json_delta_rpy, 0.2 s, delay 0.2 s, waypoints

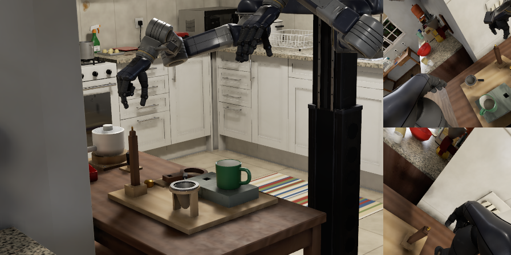R 659 -141 1147, 3 0 -100, 100 0 3, 28, tips 15 16 124, 15 74 125, 6 44 74, -10 40 66, -21 39 60. L 438 154 1292, 0 0 -100, -100 0 0, 96, tips 15 12 123, 21 -106 124, 4 -106 125, -13 -107 122, -28 -104 102. Base. Camera 1707 1436 1525, -61 -76 -24, -77 63 -3

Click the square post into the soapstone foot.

{"right": {"position": {"x": 22.1, "y": 20.7, "z": -40.0}, "rotation": {"roll": -0.2, "pitch": -1.1, "yaw": 0.0}, "grip": 0.20, "thumb": {"thumb_x": 0.0, "thumb_y": 6.4, "thumb_z": -0.2}, "index": {"index_x": 0.3, "index_y": -4.6, "index_z": -0.2}, "middle": {"middle_x": 0.1, "middle_y": -0.3, "middle_z": 0.3}, "ring": {"ring_x": 0.0, "ring_y": 1.0, "ring_z": -0.2}, "little": {"little_x": 0.0, "little_y": 0.0, "little_z": -1.5}}, "base": {"forward": 0.2, "left": -0.1, "turn_left": 0.0}}
